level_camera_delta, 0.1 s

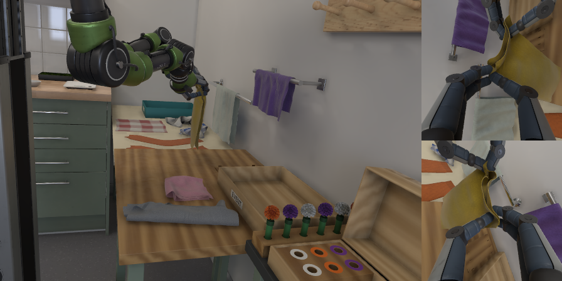R -16 177 1230, 55 36 75, 64 -76 -10, 0, tips 0 -5 142, 12 7 145, -12 7 145. L -38 152 1320, 88 37 -30, -42 89 -14, 0, tips 0 5 141, 12 -7 144, -12 -7 145. Camera 455, 3 28 96, 99 -10 0

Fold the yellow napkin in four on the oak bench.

R495492508488494491500t500508496i500493497m500491496 L495506512501504500500t500492496i500507497m500508497
